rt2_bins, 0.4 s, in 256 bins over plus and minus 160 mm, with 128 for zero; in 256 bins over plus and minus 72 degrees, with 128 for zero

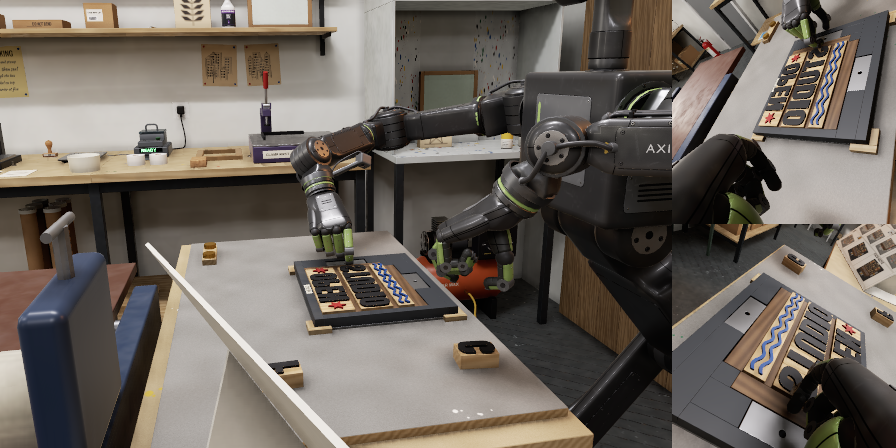R 452 -119 31, -17 0 -98, 0 100 0, 22, tips 16 22 106, 16 73 108, 6 45 63, -10 43 56, -22 42 51. L 358 240 106, 0 0 -100, -71 71 0, 21, tips 16 -22 107, 17 -71 108, 6 -44 74, -10 -40 66, -21 -39 59. Base. Camera 657 906 386, -17 -95 -26, -98 18 -2

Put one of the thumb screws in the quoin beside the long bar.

0 128 129 151 128 128 128 201 128 128 128 129 126 128 128 126 134 128 127 130 127 127 132 128 128 128 128 128 128 198 128 128 128 128 128 128 128 128 128 128 128 128 128 128 128 128 128 128
